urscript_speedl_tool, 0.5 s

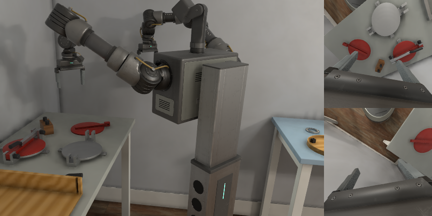R -76 334 1797, 0 100 0, -77 0 -64, 110. L -430 375 1402, 0 100 0, -77 0 -64, 110. Base. Camera 688, 1 33 95, 100 -4 0

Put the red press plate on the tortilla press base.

speedl(in_tool([0.000, 0.000, 0.000, 0.00, 0.00, 0.00]), a=5) # right
rq_move(0) # right
speedl(in_tool([-0.001, 0.000, -0.001, 0.00, 0.00, 0.00]), a=5) # left
rq_move(0) # left
set_base([-0.002, 0.000, 0.602])
